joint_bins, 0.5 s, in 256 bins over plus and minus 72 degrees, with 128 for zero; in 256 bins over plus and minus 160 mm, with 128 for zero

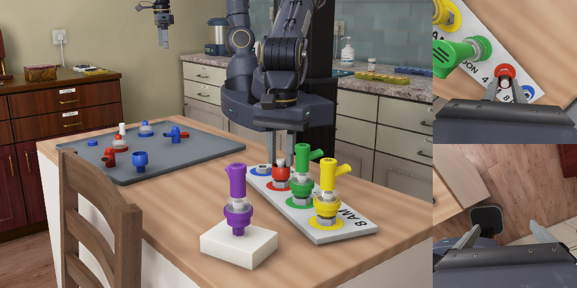R joints 11 -1 9 109 -21 72 4, 351 -293 237, 0 0 -100, 0 -100 0, 110. L joints 78 36 20 62 -23 67 -12, 256 720 78, 0 0 -100, 72 -70 0, 30. Torso joints 535. Base. Camera 620 1621 421, -23 -93 -30, -97 25 -3

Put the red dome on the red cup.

128 128 128 128 128 128 128 255 123 119 128 133 130 132 137 143 128 128 128 128
